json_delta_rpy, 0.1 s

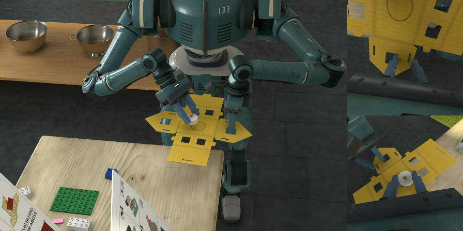R 437 -26 943, 37 57 -74, 84 -54 0, 37. L 403 102 900, -2 -8 -100, -99 13 1, 37. Camera 1718 74 1967, -78 -9 -62, -10 99 -3

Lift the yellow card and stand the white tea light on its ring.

{"right": {"position": {"x": -4.7, "y": 3.6, "z": -3.0}, "rotation": {"roll": -0.1, "pitch": -0.2, "yaw": 0.5}, "grip": 0.30}, "left": {"position": {"x": 0.3, "y": 0.6, "z": 0.0}, "rotation": {"roll": 0.0, "pitch": 0.0, "yaw": -0.7}, "grip": 0.25}}
